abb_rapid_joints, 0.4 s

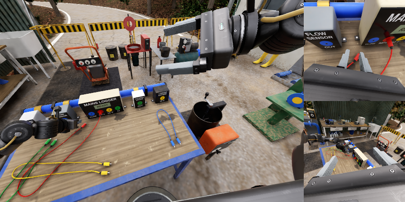R joints 102 45 -39 143 -63 1 -62, 390 -77 546, 41 87 -28, 87 -29 39, 110. L joints 29 57 -34 110 -50 -45 -89, 576 404 70, 68 0 -73, -10 -99 -9, 29. Torso joints 742. Base. Head -7 45. Camera 131 -10 640, 70 -9 -71, -13 -99 0
T_ROB_R: MoveAbsJ [101.8,45.4,-39.0,142.8,-62.9,0.9,-61.5], vmax, fine, tool0;
T_ROB_R: g_MoveTo 110.0;
T_ROB_L: MoveAbsJ [28.5,57.4,-33.8,109.8,-50.2,-45.4,-89.1], vmax, fine, tool0;
T_ROB_L: g_MoveTo 29.4;
Set_torso [741.7];
Set_base [0.0,0.0,0.0];
Set_head [-7.3,45.1];

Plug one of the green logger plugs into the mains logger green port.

T_ROB_R: MoveAbsJ [101.8,45.5,-39.0,142.8,-62.8,1.0,-61.6], vmax, fine, tool0;
T_ROB_L: MoveAbsJ [13.7,74.5,-29.2,107.9,-35.2,-23.8,-98.3], vmax, fine, tool0;
Set_base [0.2,0.0,0.0];
